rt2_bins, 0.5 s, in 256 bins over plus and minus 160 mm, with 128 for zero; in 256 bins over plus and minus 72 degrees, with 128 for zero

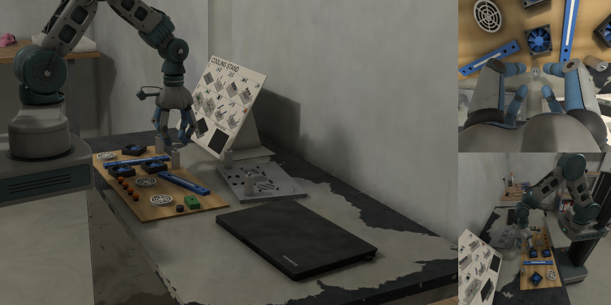R 495 153 108, 0 0 -100, 85 52 0, 50, tips 0 -35 158, 35 0 158, 0 34 157, -34 0 157. Base. Camera -310 -1392 641, 51 80 -32, 84 -54 1

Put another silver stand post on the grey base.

0 129 129 87 128 128 128 175 128 128 128 128 128 128 128 128 128 128 128 128 128 128 128
